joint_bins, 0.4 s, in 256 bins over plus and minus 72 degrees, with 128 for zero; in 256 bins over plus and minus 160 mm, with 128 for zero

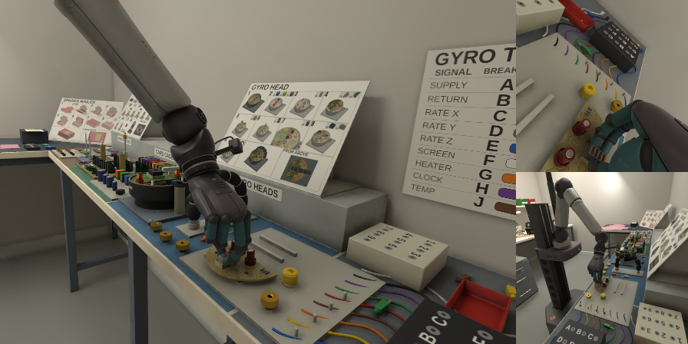R joints 29 33 11 107 -64 47 119, 467 -255 838, 0 -1 -100, -1 -100 1, 10, tips 15 33 124, 24 59 125, 6 58 125, -10 43 56, -22 42 51. Torso joints 603. Base. Camera 165 -587 1081, 72 66 -21, 68 -73 7

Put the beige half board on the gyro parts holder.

128 128 128 128 128 128 128 68 127 113 130 129 138 129 129 140 130 128 126 131 129 126 130 128 128 128 128
